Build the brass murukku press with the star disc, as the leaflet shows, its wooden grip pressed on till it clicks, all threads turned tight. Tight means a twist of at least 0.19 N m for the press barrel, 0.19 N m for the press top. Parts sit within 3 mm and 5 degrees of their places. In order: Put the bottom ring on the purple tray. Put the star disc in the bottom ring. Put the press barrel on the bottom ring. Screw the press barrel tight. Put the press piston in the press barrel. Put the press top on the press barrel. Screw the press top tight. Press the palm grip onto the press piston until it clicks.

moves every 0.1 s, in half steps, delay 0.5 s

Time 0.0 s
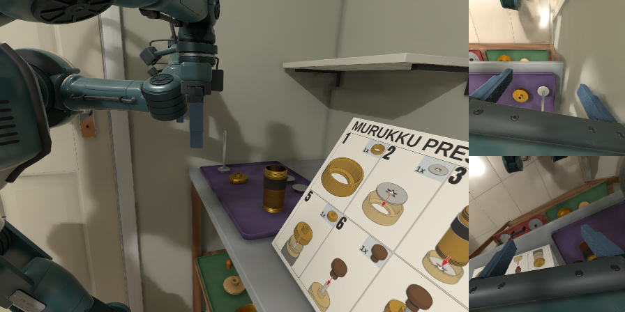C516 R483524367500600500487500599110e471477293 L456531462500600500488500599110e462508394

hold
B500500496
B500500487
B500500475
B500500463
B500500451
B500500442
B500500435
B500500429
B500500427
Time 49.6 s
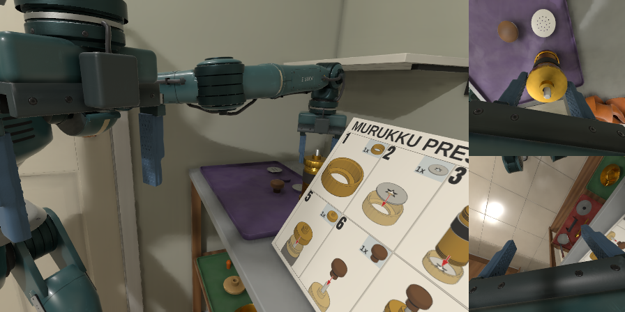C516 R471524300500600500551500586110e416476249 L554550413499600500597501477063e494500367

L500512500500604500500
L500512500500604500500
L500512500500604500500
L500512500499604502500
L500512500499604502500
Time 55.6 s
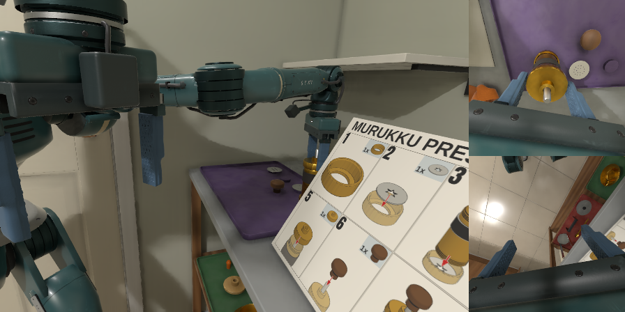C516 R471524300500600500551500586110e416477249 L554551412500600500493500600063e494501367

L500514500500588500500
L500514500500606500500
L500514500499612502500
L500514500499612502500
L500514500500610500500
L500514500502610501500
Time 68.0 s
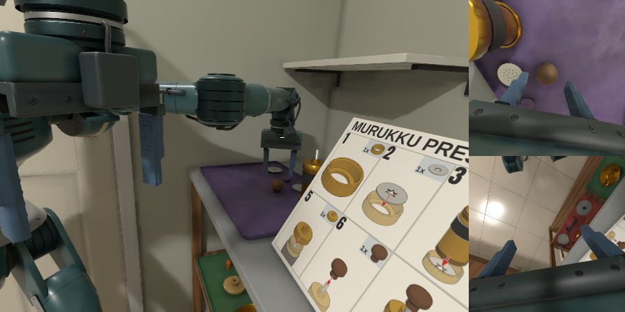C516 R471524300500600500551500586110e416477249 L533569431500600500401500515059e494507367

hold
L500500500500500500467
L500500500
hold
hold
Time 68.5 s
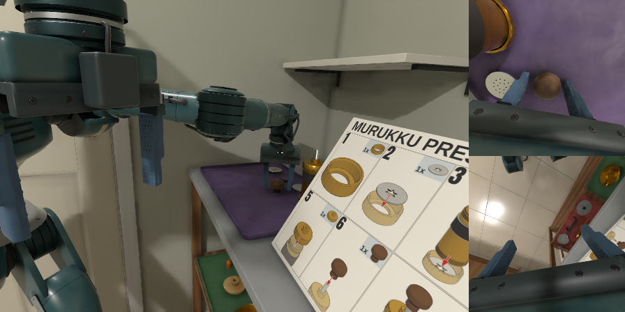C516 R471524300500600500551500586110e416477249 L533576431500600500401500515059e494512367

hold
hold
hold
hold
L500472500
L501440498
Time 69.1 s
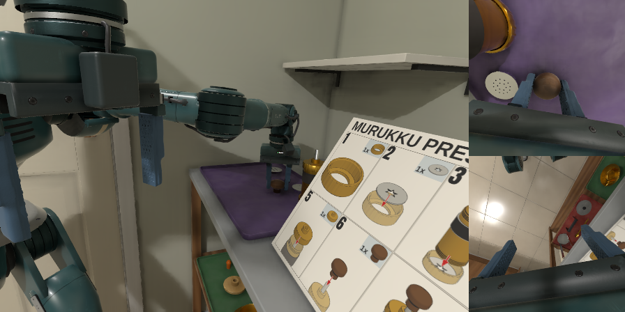C516 R471524300500600500551500586110e416477249 L533576431500600500401500515040e494512367

L505416494
L509406491
L517404484
L525406477
L537412467
L546422458
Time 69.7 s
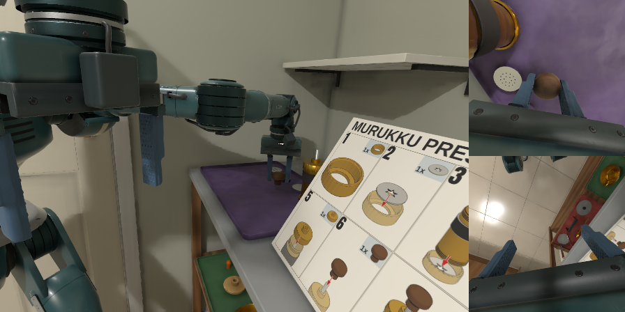C516 R471524300500600500551500586110e416477249 L533564431500600500401500515039e494506367

L554438451
L556456450
L552478454501500498500
L537498465
L521504481
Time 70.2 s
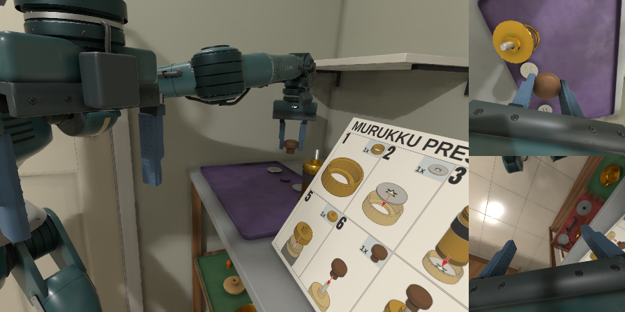C516 R471524300500600500551500586110e416477249 L542539423500600500401500515039e493493367

hold
hold
hold
L503508499
L503518499
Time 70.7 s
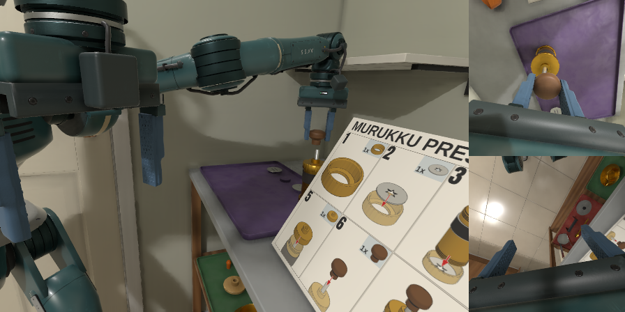C516 R471524300500600500551500586110e416477249 L553534412500600500401500515039e493491369

L502522501
L502522501
L500522500
L500522500
L500520500
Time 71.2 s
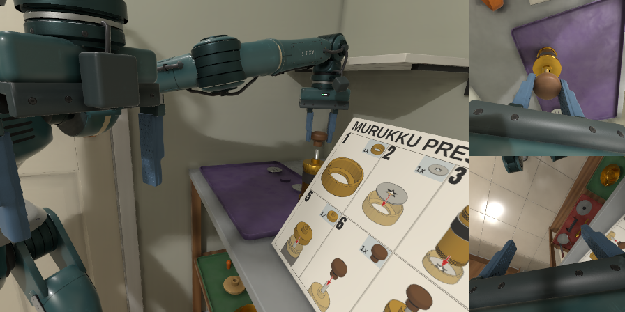C516 R471524300500600500551500586110e416477249 L553536412500600500401500515039e493492369

L500526500
L500528500
hold
L503526499
hold
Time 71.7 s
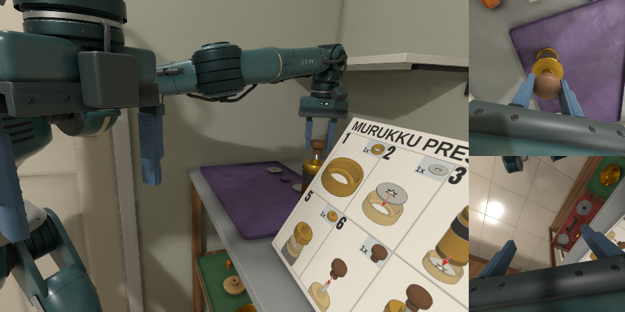C516 R471524300501600500551500586110e416477249 L553540412501600500401501515039e493494368

L502522501
L502504501
L500484500
L500464500
L500452500500500500500
L500470500
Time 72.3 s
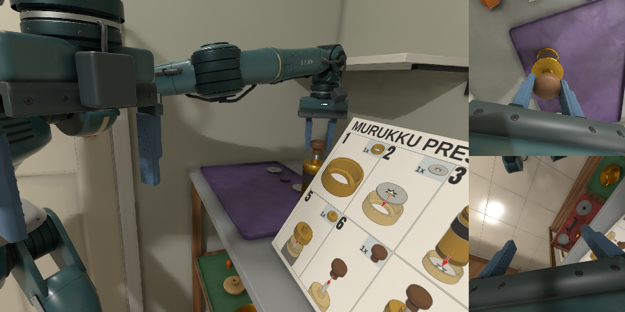C516 R471524300501600500551500586110e416477249 L553540412501600501401501515039e493495368

L500490500
hold
hold
L500516500
L500534500
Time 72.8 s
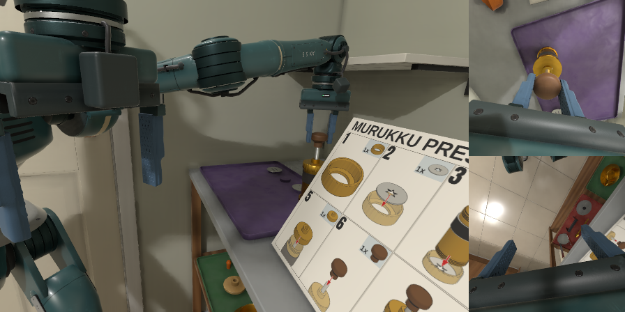C516 R471524300500600500551500586110e416477249 L554533412500600500401500515039e493491370

L501536498
L500530500
L500516500
hold
hold
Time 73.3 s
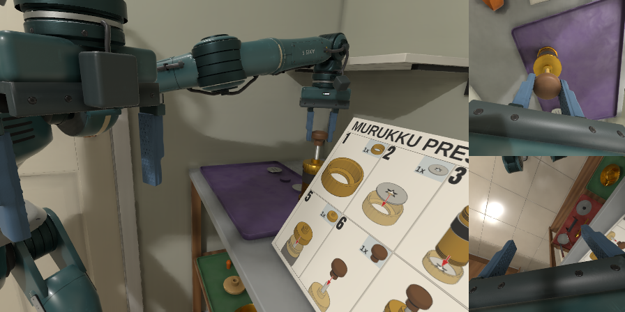C516 R471524300500600500551500586110e416477249 L554536412500600500401500515039e493492369

L500504500500500500521
hold
hold
hold
L500496500500500500519
L500474500
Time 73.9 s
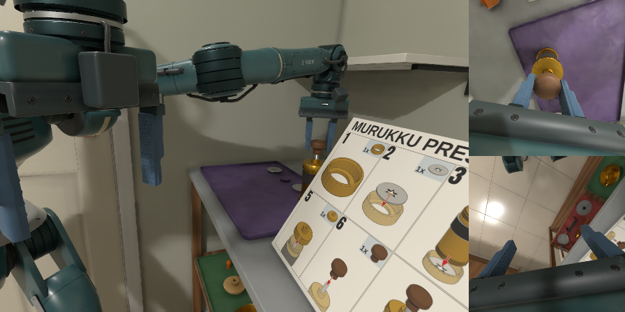C516 R471524300500600500551500586110e416477249 L554540412500600500401500515039e493494368

L496448500
L479430503
L460426505
L439448506e477460466
L425472507e467456454
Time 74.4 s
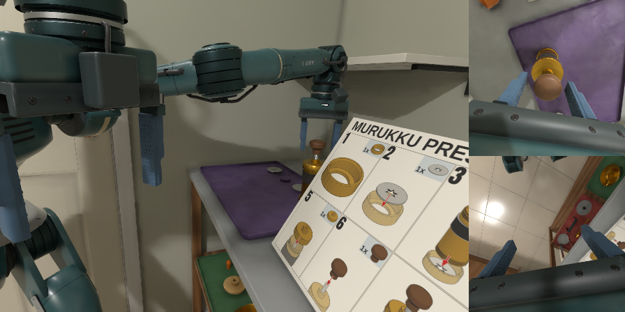C516 R471524300500600500551500586110e416477249 L554539412500600500401500515073e493493368

L431486508e470460465
L448490506e478474476
L474496503
hold
L499502502
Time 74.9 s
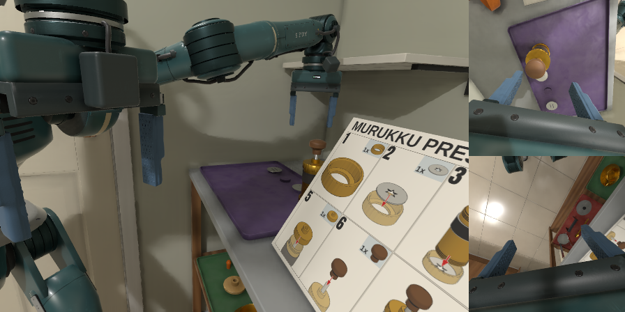C516 R471524300500600500551500586110e416476249 L543523413501600500401501515079e488482362

hold
hold
hold
hold
hold
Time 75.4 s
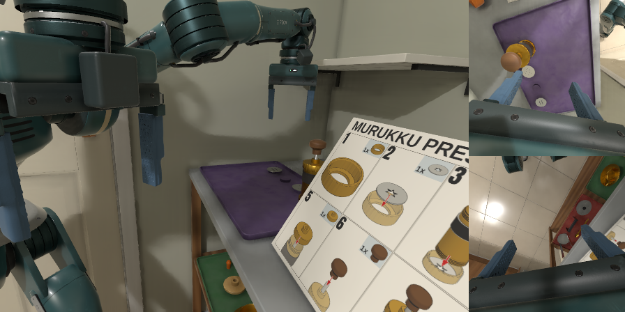C516 R471524300500600500551500586110e416476249 L534522414500600500401500515079e485479359

hold
hold
hold
hold
hold
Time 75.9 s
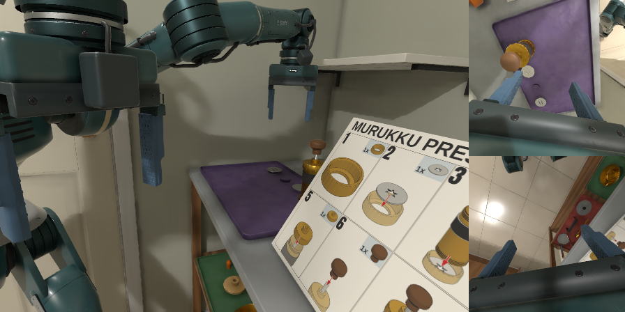C516 R471524300500600500551500586110e416476249 L534522415500600500401500515079e485479359

hold
hold
hold
hold
hold
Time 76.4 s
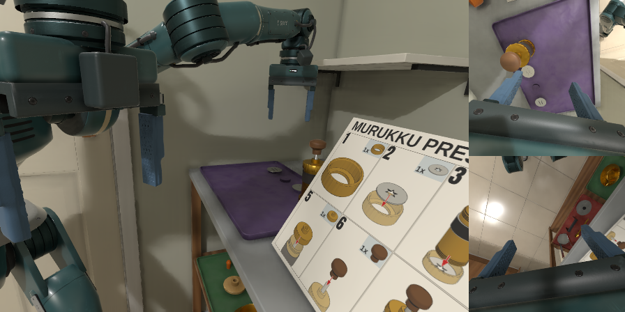C516 R471524300500600500551500586110e416476249 L534522415500600500401500515079e485479359

done
